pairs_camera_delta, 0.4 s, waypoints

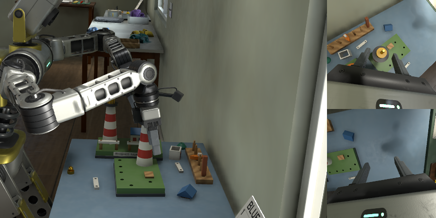R -25 99 1387, 14 94 31, 16 29 -94, 70. L -64 4 1775, 41 90 -17, -68 17 -72, 62. Base. Camera 728, 6 -96 -28

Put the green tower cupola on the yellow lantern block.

R: position x=+0 y=+0 z=+0 | L: position x=-6 y=-22 z=+58 rotation rx=+2.4 ry=-4.0 rz=+2.1 | base forward=+0 left=+0 turn_left=+0.0
